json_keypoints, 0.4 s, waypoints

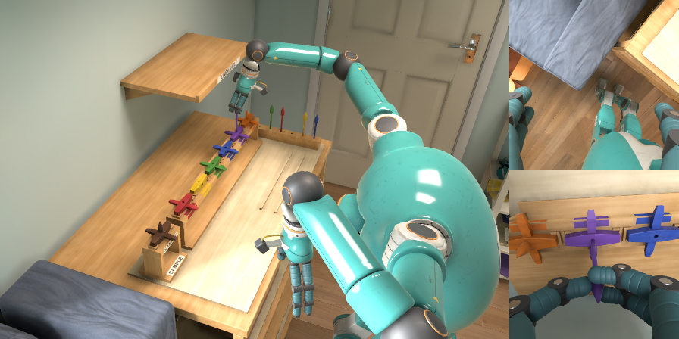R 525 -503 226, 25 -2 -97, 23 97 4, 0, tips 0 -11 129, 12 3 129, -12 10 131. L 301 300 292, 0 0 -100, 34 -94 0, 126, tips 0 75 145, 12 -74 147, -12 -74 147. Base. Camera 334 991 1063, 6 -81 -59, -99 -11 4
{"right": {"points": [494.2, -500.1, 342.3, 522.3, -512.8, 225.9, 527.0, -493.3, 226.6], "thumb": [0.0, -10.7, 129.4], "index": [11.5, 2.6, 129.3], "middle": [-11.5, 10.4, 131.5]}, "left": {"points": [300.7, 300.2, 412.3, 325.3, 231.1, 292.5, 275.8, 368.5, 292.1], "thumb": [0.0, 75.1, 145.4], "index": [11.5, -74.1, 146.5], "middle": [-11.5, -74.1, 146.5]}, "base": [0.0, 0.0, 0.000]}

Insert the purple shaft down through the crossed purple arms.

{"right": {"points": [494.0, -500.6, 271.1, 523.1, -513.5, 155.0, 527.7, -494.1, 155.7], "thumb": [0.0, -5.7, 126.4], "index": [11.5, 5.6, 132.2], "middle": [-11.5, -0.6, 124.5]}, "left": {"points": [300.8, 300.1, 412.3, 325.4, 231.0, 292.5, 275.9, 368.5, 292.1]}, "base": [-0.1, -0.1, 0.000]}
